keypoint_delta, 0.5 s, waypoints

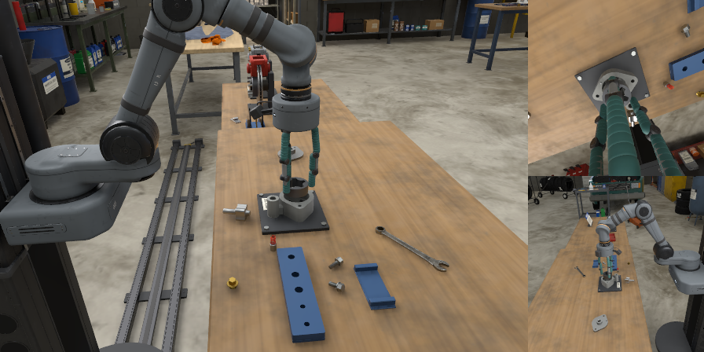R 61 437 820, 0 100 0, 41 0 -91, 59. Base. Camera 525, -1 46 89, 100 3 0

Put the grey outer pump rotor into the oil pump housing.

R503512501500499494498499506 B500500500
